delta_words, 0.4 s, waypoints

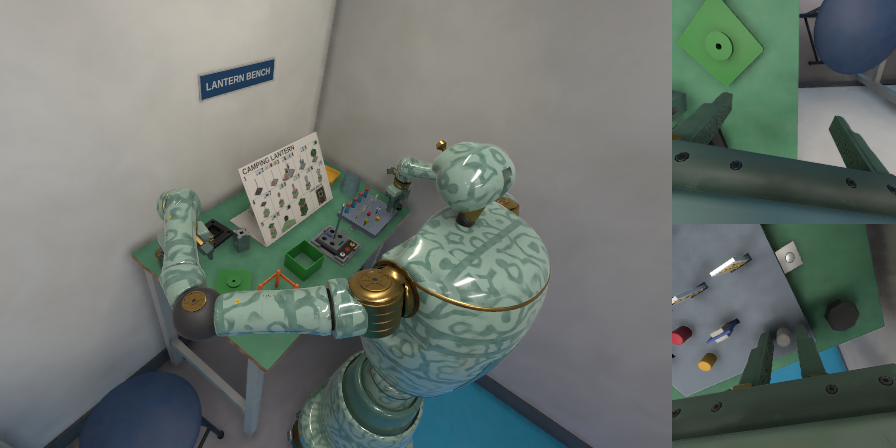R 423 884 1102, 0 100 0, 76 0 65, 26. L -249 777 594, 0 100 1, -76 1 -64, 110. Base. Camera 923, 14 67 73, 98 -20 0

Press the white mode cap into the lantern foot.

R left 1 down 1 close 26 L right 0 B500500500
